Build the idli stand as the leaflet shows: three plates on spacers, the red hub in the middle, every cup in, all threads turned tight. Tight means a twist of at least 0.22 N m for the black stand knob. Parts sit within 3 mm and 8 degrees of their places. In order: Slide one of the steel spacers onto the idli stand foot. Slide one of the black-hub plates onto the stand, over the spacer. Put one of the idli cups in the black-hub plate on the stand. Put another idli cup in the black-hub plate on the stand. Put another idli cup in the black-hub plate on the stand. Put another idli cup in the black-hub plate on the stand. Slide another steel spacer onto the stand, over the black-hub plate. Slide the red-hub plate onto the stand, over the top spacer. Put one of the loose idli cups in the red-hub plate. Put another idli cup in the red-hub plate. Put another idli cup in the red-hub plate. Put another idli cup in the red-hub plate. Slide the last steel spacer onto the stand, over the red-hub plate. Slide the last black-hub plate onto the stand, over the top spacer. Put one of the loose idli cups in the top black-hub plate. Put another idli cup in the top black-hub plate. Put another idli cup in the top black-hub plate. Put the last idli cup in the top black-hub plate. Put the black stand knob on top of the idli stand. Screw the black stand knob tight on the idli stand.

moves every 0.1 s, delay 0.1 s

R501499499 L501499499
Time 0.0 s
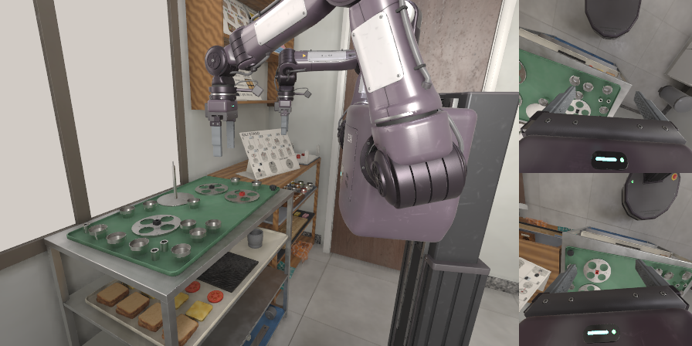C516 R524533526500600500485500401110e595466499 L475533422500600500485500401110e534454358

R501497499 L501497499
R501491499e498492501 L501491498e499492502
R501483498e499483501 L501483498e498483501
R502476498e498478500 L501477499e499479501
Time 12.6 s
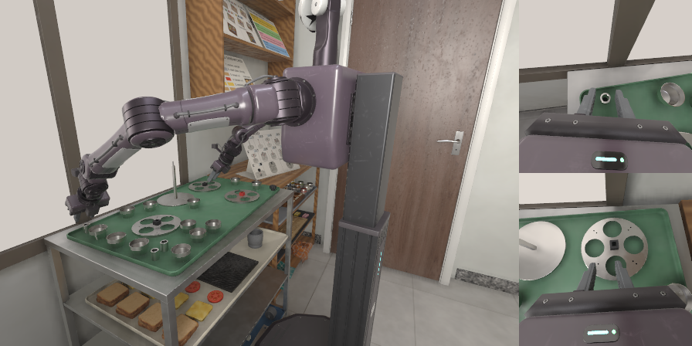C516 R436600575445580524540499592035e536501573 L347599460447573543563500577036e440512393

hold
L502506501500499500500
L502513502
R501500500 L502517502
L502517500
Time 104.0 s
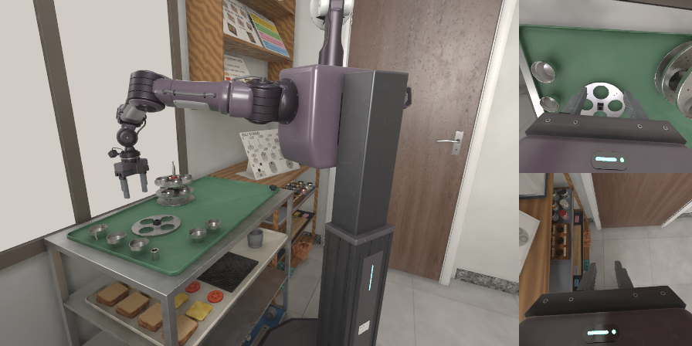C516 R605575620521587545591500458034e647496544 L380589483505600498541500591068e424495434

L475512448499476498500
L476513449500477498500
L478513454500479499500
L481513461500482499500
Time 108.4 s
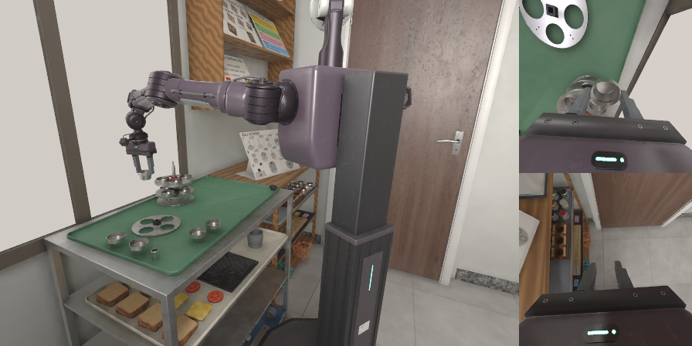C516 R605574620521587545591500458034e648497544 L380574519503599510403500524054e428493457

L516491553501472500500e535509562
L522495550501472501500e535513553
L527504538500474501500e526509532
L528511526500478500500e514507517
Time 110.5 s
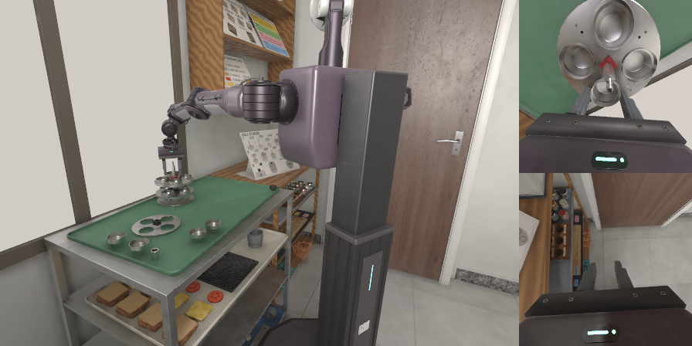C516 R605575621521587545591500458034e648497544 L396586552495599509409500459054e447504487

L502500496
hold
L502498496
L501490496
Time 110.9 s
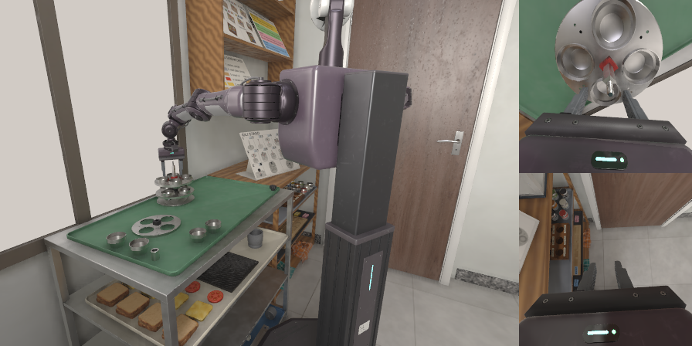C516 R605575621521587545591500458034e648497544 L396588551496599509409500459065e448505488

L499483494501499500500
L494479488501497500500e494490494
L486480481500495499500e496491495
L477484470500492499500e491493489
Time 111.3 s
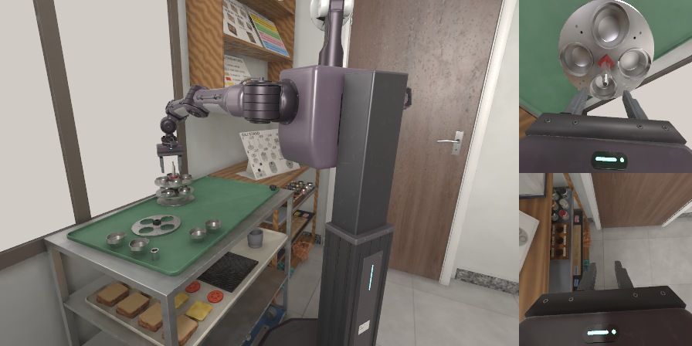C516 R605575621521587545591500458034e648497544 L394581550495599510410500457065e445501486

L472489460500491500500
L478496455500491500500
L490500456500493500500
L498500467500496500500
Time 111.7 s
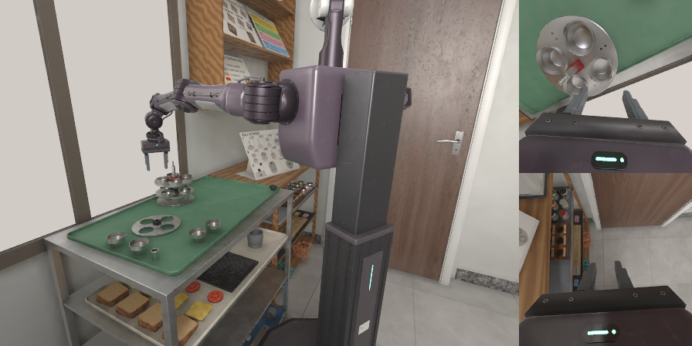C516 R605575621521587545591500458034e648497544 L383577536495599509416500446065e436497474

L502500479500498500500
L504501489
L503501494
hold
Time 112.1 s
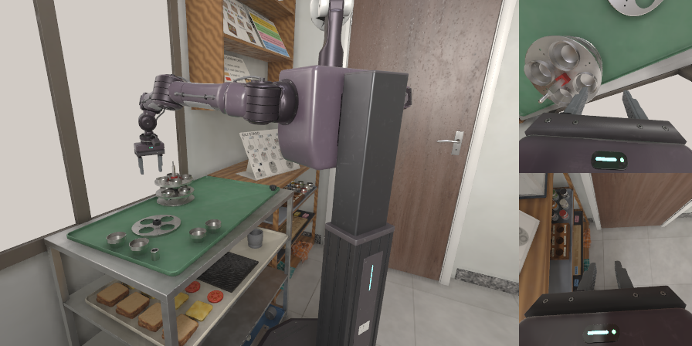C516 R605574620521587545591500458034e648497544 L382577526494599509418500442065e429495460

L501500498
hold
hold
hold
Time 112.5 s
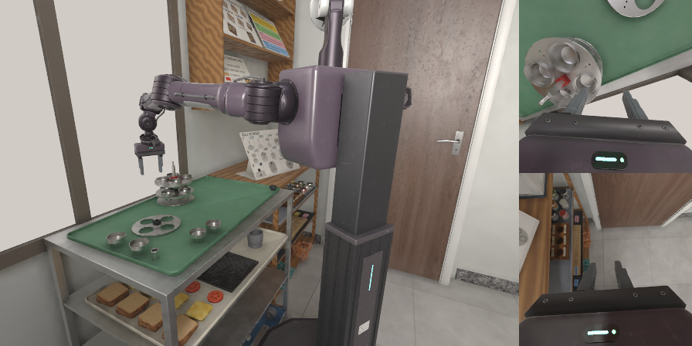C516 R605574620521587545591500458034e648497544 L382578525494599509418500442065e429495460

hold
L501500498
L500500497
hold
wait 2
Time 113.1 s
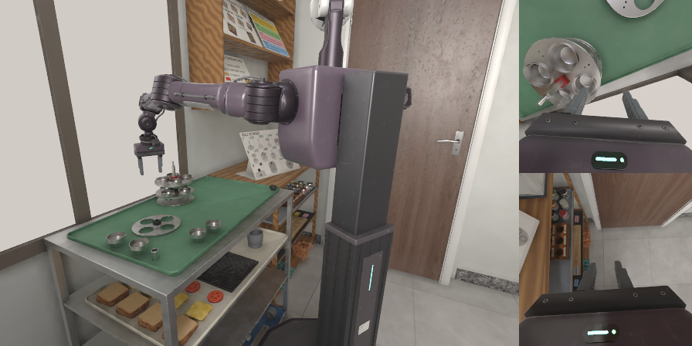C516 R605574620521587545591500458034e648497544 L382578525494599509418500442065e429495460

B500500503
B500502513
B500503527
B499505541
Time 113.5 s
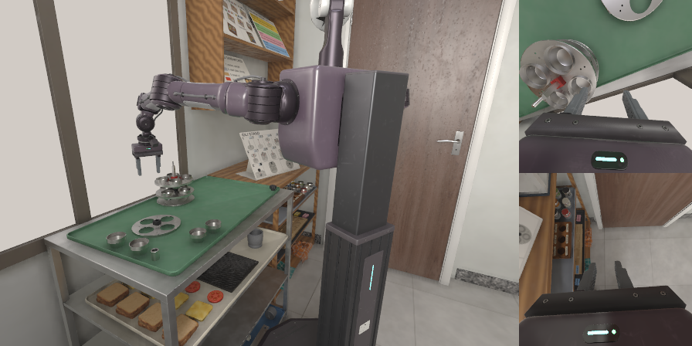C516 R601575622519587546592500460034e646497546 L380577520494599508420500440065e428495457

B499507552
B499508561
B499508568
B499508572
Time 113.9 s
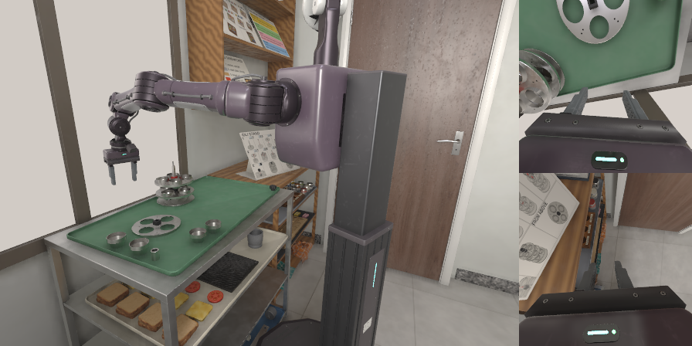C516 R573574624513587548596500474034e628497556 L369578493493599507429500430065e426495436

B499509572
B499509570
B499508565
B499506558
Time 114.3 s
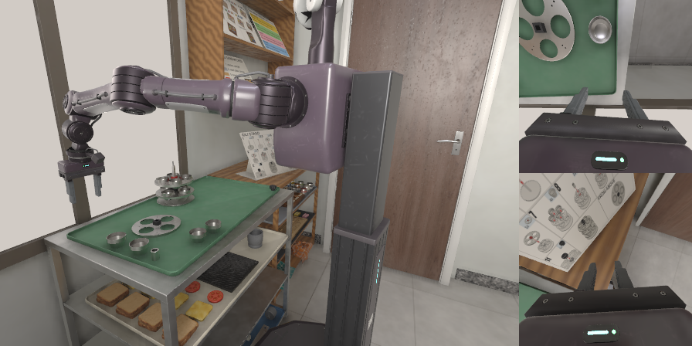C516 R526574620501587550600500498034e599497567 L360578443491599506448500414065e429495405

B500505548
B500504536
B500503521
B500501508
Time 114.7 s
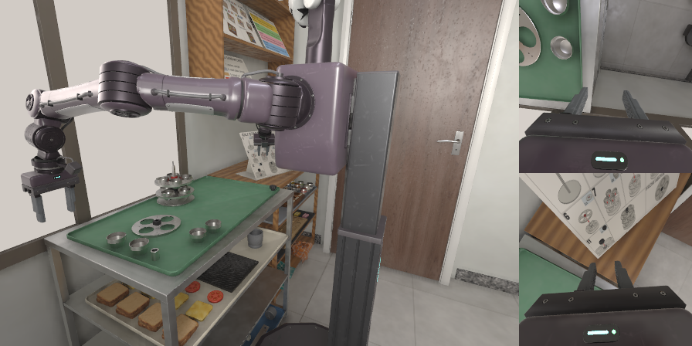C516 R501574613494587550599500511034e578497570 L360578415490599505460500408065e434495385

hold
hold
hold
hold
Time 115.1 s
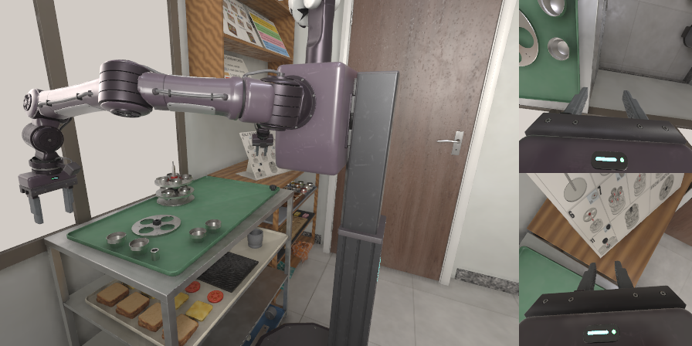C516 R500575613494587550599500512034e576497571 L360578414490599504461500408065e435495383

hold
L509502500
L519504503500502500500
L531508504499507498500
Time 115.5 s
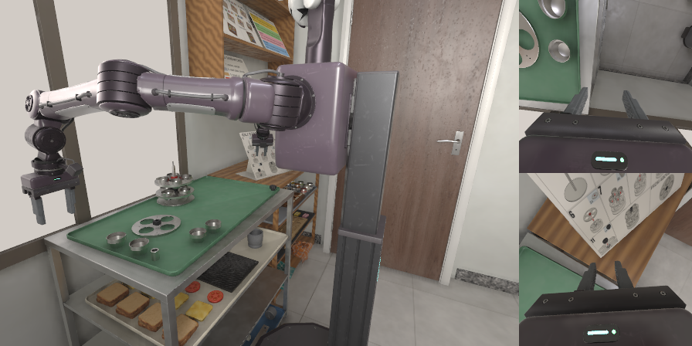C516 R500575613494587550599500512034e576497571 L363579415490599504460500408065e435495382

L540511505498513495471
L540511505496520493500e501496498
L537510505494525492500e498491508
L535509504493527491500e497490512
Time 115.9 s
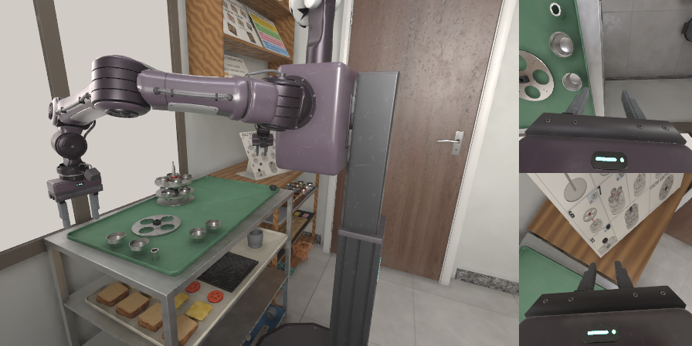C516 R500574613494587550599500512034e576497571 L378583416498600500440499420053e437495374

L535509503493527491500e496492515
L534509502492527493500e496496514
L533508502491528494500
L533508501490528495500
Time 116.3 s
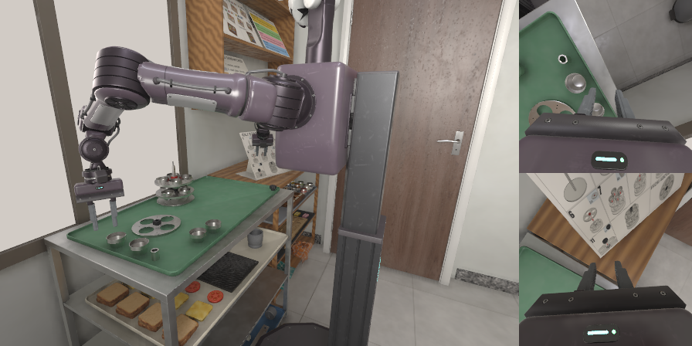C516 R500575613494587550599500512034e576497571 L393587418507599486412500452036e437491378

L532509502489527496500e496493520
L531509502489527497500e497489521
L531508502490527498500e497493521
L531509501489527500500
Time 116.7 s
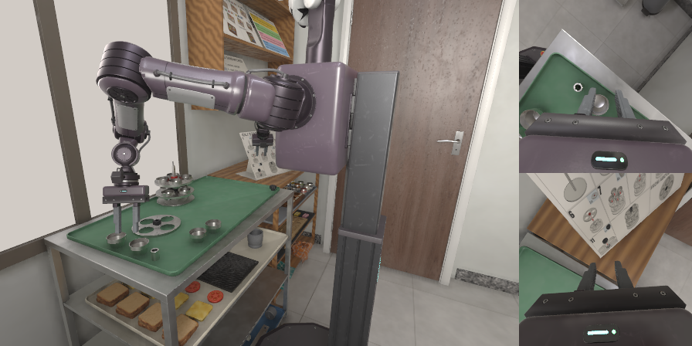C516 R500575613494587550599500512034e576497571 L407592418502595468400500493036e436488384

L529509502489526501500
L526510502491524501500
L521510502493520502500
L515511501495513501500
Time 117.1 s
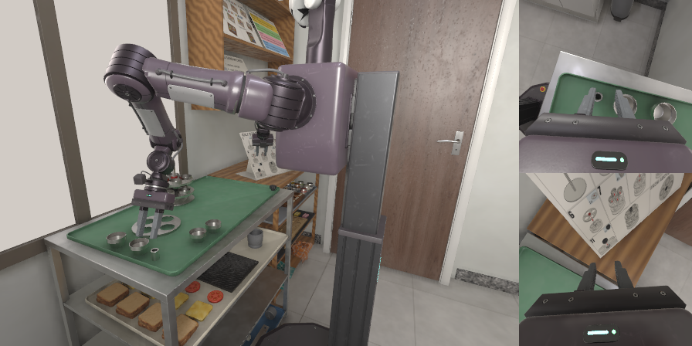C516 R500575613494587550599500512034e576497571 L419596419486589456405500531036e435488392

L509511500497507501500
L504508499499504501500
L502505499
hold
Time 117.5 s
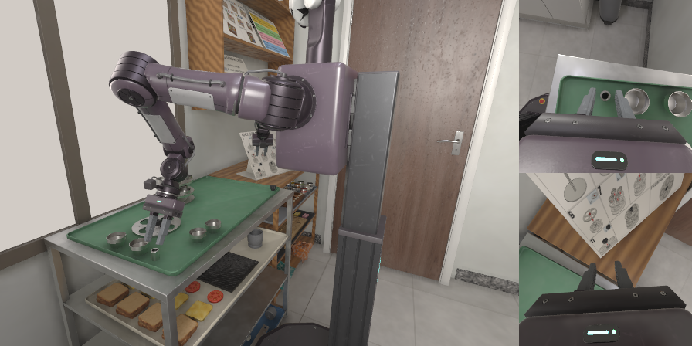C516 R500575613494587550599500512034e576497571 L422600420479587454409500541036e434490398

L500500499
hold
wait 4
L499500498
hold
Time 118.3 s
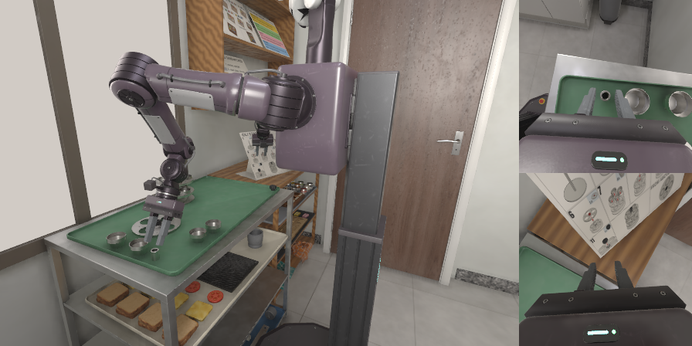C516 R500575613494587550599500512034e576497571 L422600420479587455409500541036e434490398

hold
hold
L500506499
L500513499
L500518499
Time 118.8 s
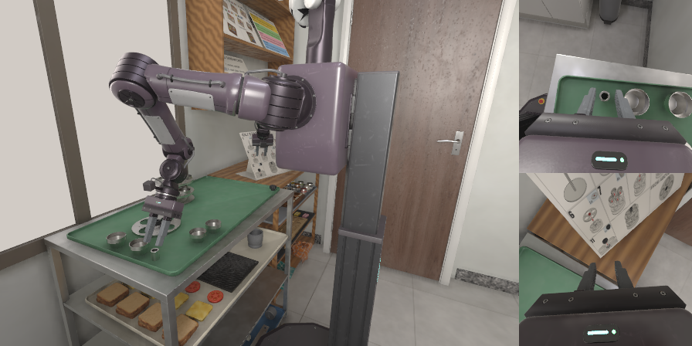C516 R500574613494587550599500512034e576497571 L422601420479587455409500541036e434491398

L500519499
L500514499500500500500
L501508499500500500477e500503508
L502504499e500501506
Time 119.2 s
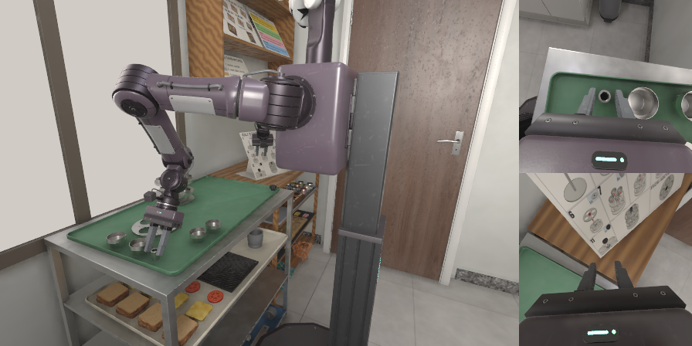C516 R500575613494587550599500512034e576497571 L421609420480587454409500541036e433496401

hold
hold
hold
hold
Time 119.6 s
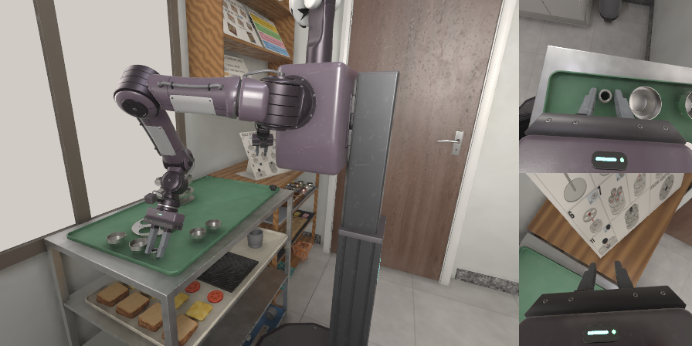C516 R500575613494587550599500512034e576497571 L422610420480587454409500541026e433496402

R500499497 L500498499
R499500491 L500492499
R496501482 L500483501500502500500
R492503468500498500500 L499472510500507500500
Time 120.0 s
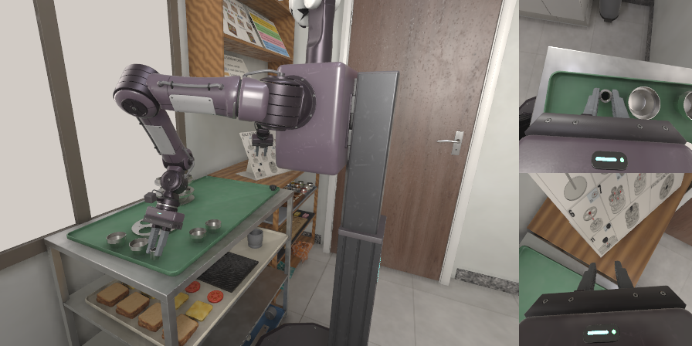C516 R500575612494587550599500512034e576497571 L421609420480587454409500541022e434495401

R489505456500496500534 L497465520500513500500
R487506449500492500500 L495467531500521500500
R486507446499488499500 L493474539500527500500
R485507444498481499500e486497501 L491479544500529500500e506482523
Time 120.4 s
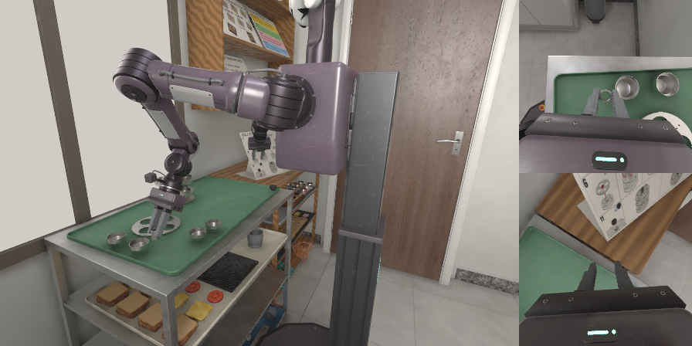C516 R494577594490587549598500519034e571497571 L420595429471587460419500558022e435487402

R484508444498475500500e491497500 L490482545500529500500e506484521
R484507445498472500500 L490483545500529500500
R485506446498471499500 L490484545501529500500
R485506447498471499500 L489484545501529500500
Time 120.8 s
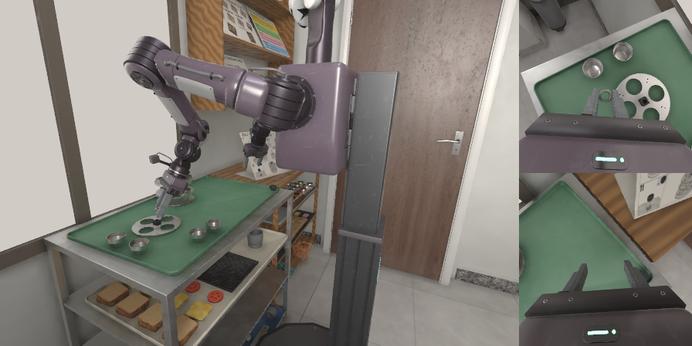C516 R487581571476588541586500551068e567496572 L417587449457587475452501588022e438480411

R485507447498470498500 L489485545501529500500
R486507448499470498500 L490485546501530501500
R486506448499470499500e481499500 L491485546501530500500e500500499
R487506447498470499500e478498499 L491484546500529500500e499501499
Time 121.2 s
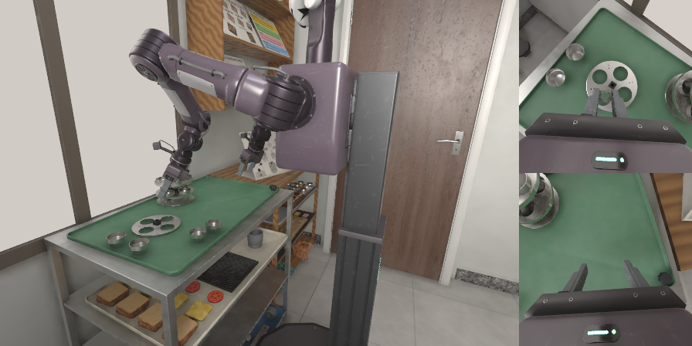C516 R479584548463589525555499583068e562497572 L412581470450587497495500600022e439476413

R487506447499470498500e474499498 L491485545501529500500e501498502
R488506448499470498500e470501496 L492485547501530500500e500501502
R488506448499470498500e468501494 L492484547501530500500e498508502
R488507448499471498500e463502492 L492484547501529500500
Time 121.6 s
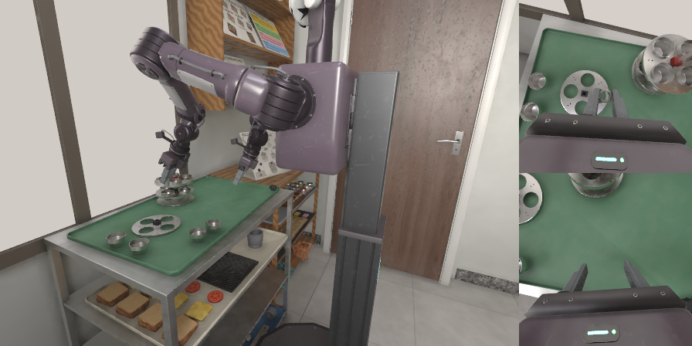C516 R473587525459591506512499599068e550496571 L409574491454587519539500592022e440476414

R489507448500471498500e462501488 L491483547501529500500
R490506449500470499500e460502486 L491483550500525500500
R490506450500470499500e460502483 L492482550500519500500
R490505449500471499500 L493482546501512501500
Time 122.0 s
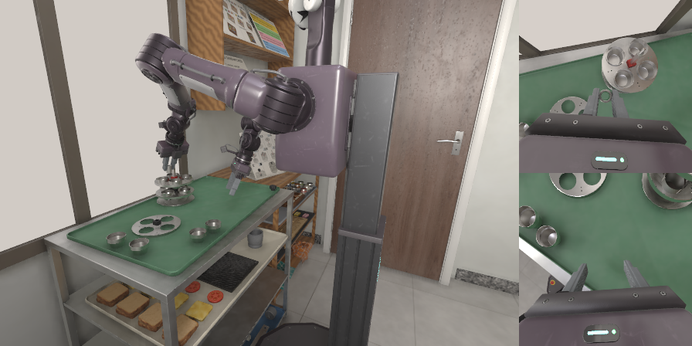C516 R467591503463592487467500594068e533497567 L405568513466587536573500568022e441477420

R491508449501471498500 L494488537501506501500
R490507449501471498500 L495491525
R491507450501471499500 L497493514
R492507455501474500500 L499495506500500500500
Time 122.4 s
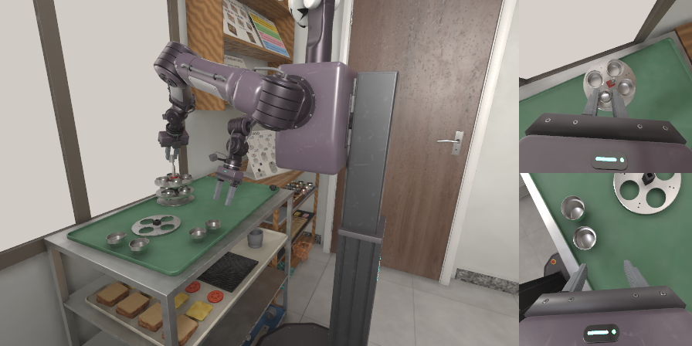C516 R462594481475593474429500571068e514498556 L402562531470587540581500559022e446479433

R494509463501479500500 L500497503
R496509475501486499500
R498509486501491500500
R499507494
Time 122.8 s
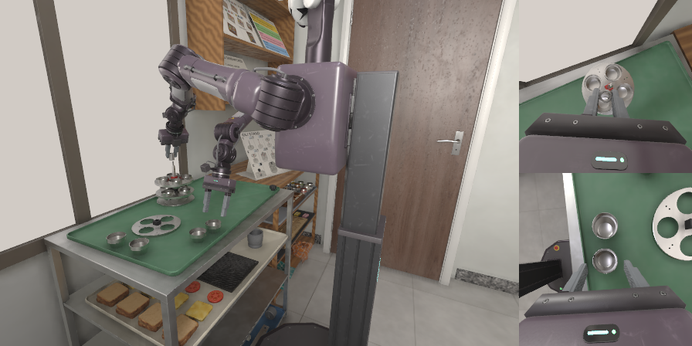C516 R458598466484594469411500546068e502500544 L402561533470587540581500559022e447480436

R500504498500499500500
hold
hold
L501499499
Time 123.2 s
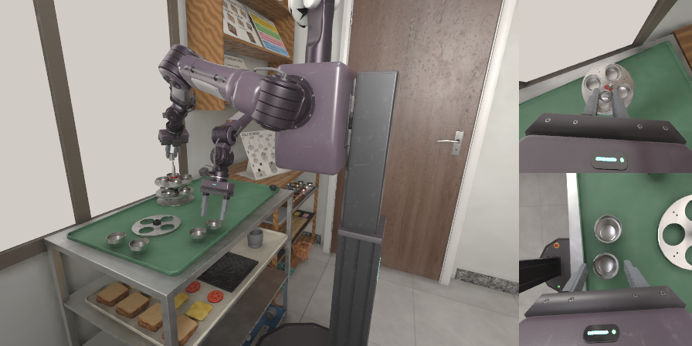C516 R457600463486594469408500540068e501501542 L402561533470587540581500559022e447480436

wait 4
R501500500 L502499499
L502498499
R501500500 L502498499
R501500500
hold
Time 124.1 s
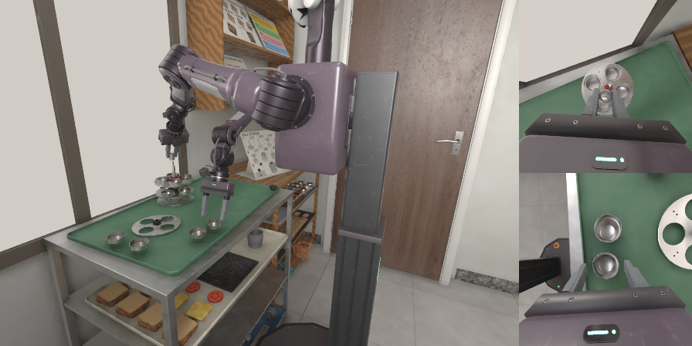C516 R457601464486594469409500540068e501501542 L402561533470587540581500559022e448480436

hold
L499499506
L497501514
L498506516
L498510513
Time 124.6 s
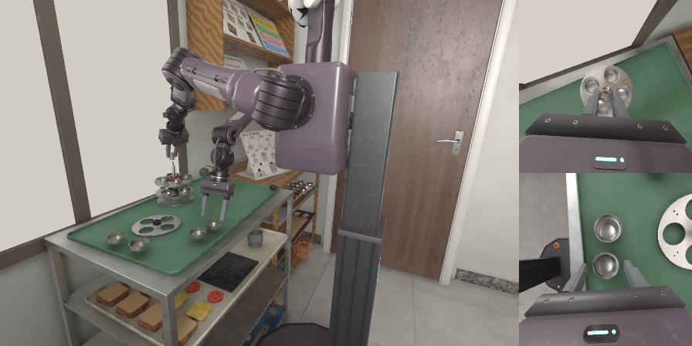C516 R458601464486594469409500540068e501501543 L401561536471587540581500559022e449482440

L499512507
L500513501
L501513498e498517501
L501514497
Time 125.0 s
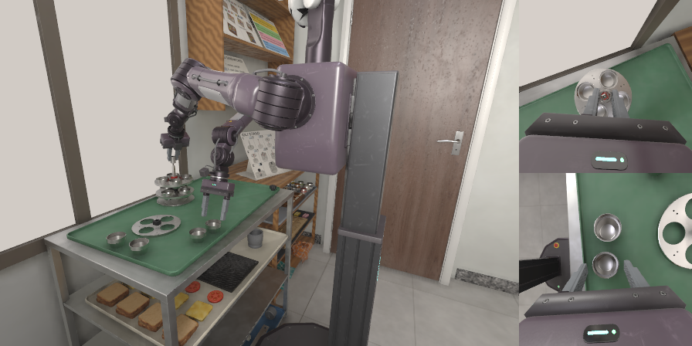C516 R458601464486594469409500540068e501501543 L400567541470587540581500559022e452487445

L501518497
L501521499
L502520499
L502517499
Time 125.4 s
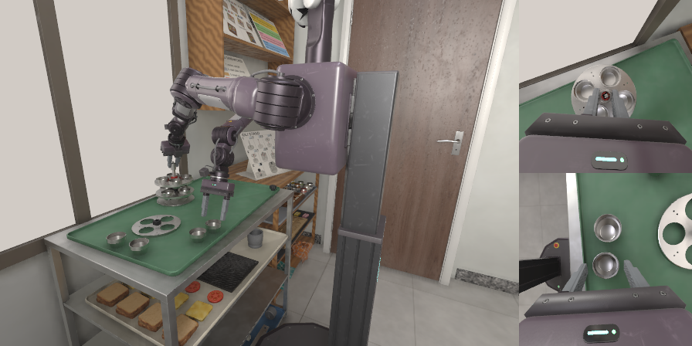C516 R458601464486594469409500540068e501501543 L400573540470587540581500559022e451493445

L502512498
L501507498500500500512
hold
L501500498
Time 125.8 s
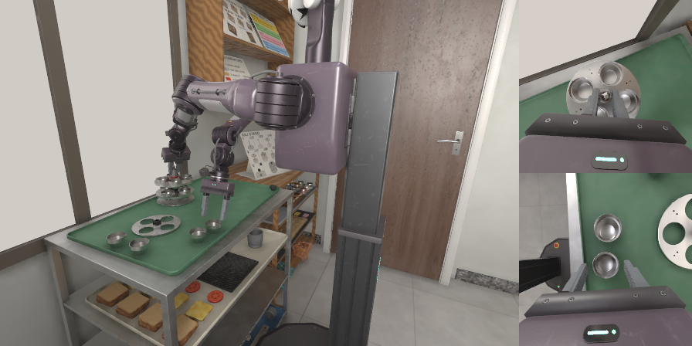C516 R458601464486594469409500540068e501501543 L401580540470587540581500559022e451497446

hold
hold
hold
L502498498
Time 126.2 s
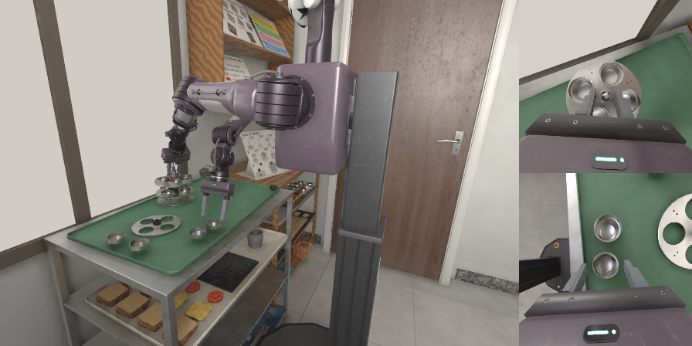C516 R458601464486594469409500540068e501501543 L400581540471587540581500559034e451497446

L503492495501502500500
L505488490501505501500
L510492477502512502500e476493461
Re499498500 L516498465504519502500
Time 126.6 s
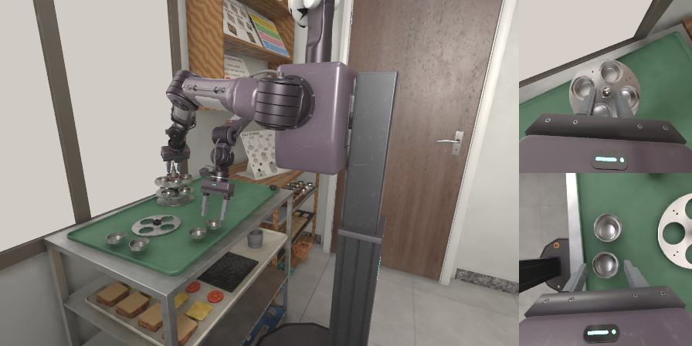C516 R458601464486594469409500540068e501501543 L401579538471586542583500556034e449494442

L513504454506523502500
L509509448506524502500
L505514445506524501500
L503516446506524500500
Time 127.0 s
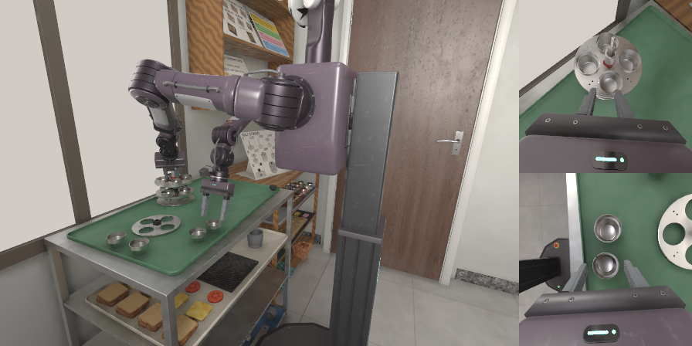C516 R457601464486594469409500540068e501501542 L406580520484582555596500528034e436491415

L501517446506524500500e497513450
L501517446506524500500e500519458
L501518445505523499500e502521463
L500517447505522499500
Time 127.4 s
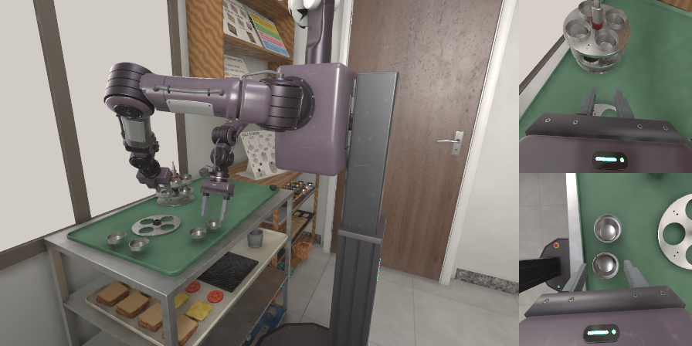C516 R457601464486594469409500540068e501501542 L405588493508576565599500488034e434496392

L501518453505520499500e502516484
L501517462504517499500e500515494
L502516475502511499500
L501513488501505499500
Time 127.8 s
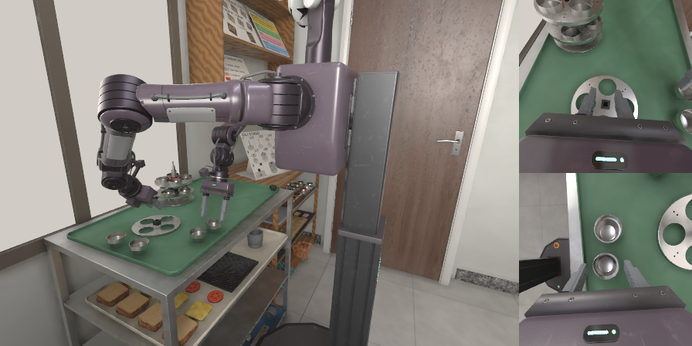C516 R457601463486594469409500540068e501501542 L404596474527571565592500461034e435502382

L501508496
L502504499
L502501500
hold
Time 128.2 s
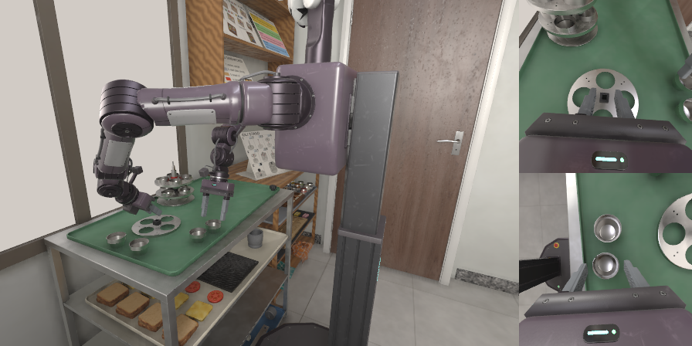C516 R457601464486594469409500541068e501501542 L404600472530571564591499459034e435504383

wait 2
L501499501
L501499502
L502499502
hold
